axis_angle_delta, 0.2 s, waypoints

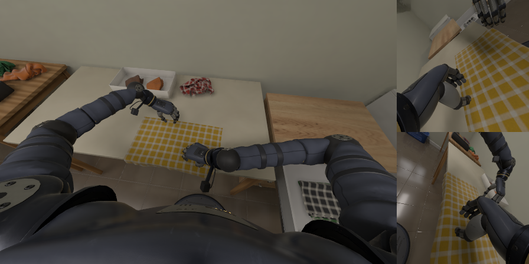R 312 64 894, 6 13 -99, 40 91 14, 36, tips 15 22 124, 21 73 126, 4 72 125, -13 73 122, -28 74 110. L 527 224 880, 0 -8 -100, -2 100 -8, 36, tips 15 -22 124, 21 -72 125, 4 -72 125, -13 -73 122, -27 -74 110. Base. Head 8 58. Camera 118 9 1461, 52 7 -85, 14 -99 0

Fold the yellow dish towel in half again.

right position: 0.4 3.4 -0.4; rotation: -0.29 0.10 0.95 7.4; gripper: 3.6; thumb: 0.0 0.0 0.0; index: 0.0 -0.1 0.0; middle: 0.0 -0.1 0.0; ring: 0.0 0.0 0.0; little: 0.0 0.0 0.0
left position: 1.7 -2.4 -1.1; rotation: 0.71 -0.13 -0.69 2.2; gripper: 3.6; thumb: 0.0 0.0 0.0; index: 0.0 0.1 0.0; middle: 0.0 0.0 0.0; ring: 0.0 0.0 0.0; little: 0.0 0.0 0.0
base: 0.0 0.0 0.0
